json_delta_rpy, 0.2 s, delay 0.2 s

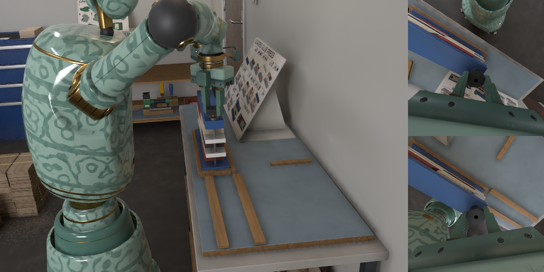R 403 -154 200, 1 0 -100, 70 -72 0, 34. L 407 101 203, 0 0 -100, -28 96 0, 34. Base. Camera 279 -1198 572, 8 92 -39, 99 -11 -5

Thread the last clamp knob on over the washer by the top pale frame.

{"right": {"rotation": {"roll": -0.4, "pitch": 0.2, "yaw": -18.5}, "grip": 0.21}, "left": {"position": {"x": 0.1, "y": -0.3, "z": -0.1}, "rotation": {"roll": -0.2, "pitch": 0.0, "yaw": -22.8}, "grip": 0.21}}
